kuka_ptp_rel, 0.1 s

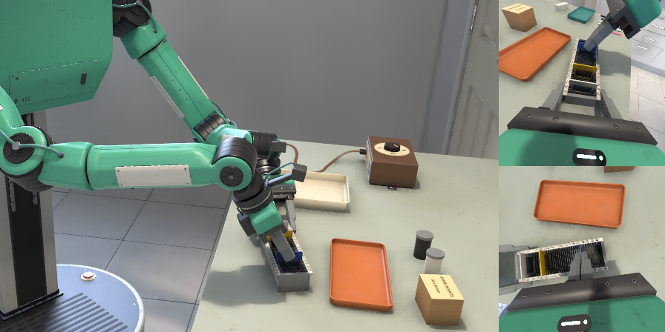R joints 64 1 -49 48 -127 69 -19, 817 43 53, 31 40 -86, 79 -61 0, 1. L joints 28 24 -29 96 -137 49 -10, 717 127 31, 68 -53 -51, -61 -79 -1, 66. Torso joints 577. Camera 1412 -768 649, -60 70 -39, 74 67 6

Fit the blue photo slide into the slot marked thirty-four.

R: PTP_REL {A1 0.44, A2 -0.02, A3 0.38, A4 0.51, A5 -0.41, A6 1.04, A7 0.39}
R: GRIP(0.0)
L: PTP_REL {A1 0.03, A2 0.02, A3 0.02, A4 0.10, A5 -0.01, A6 0.09, A7 0.06}
L: GRIP(56.1)
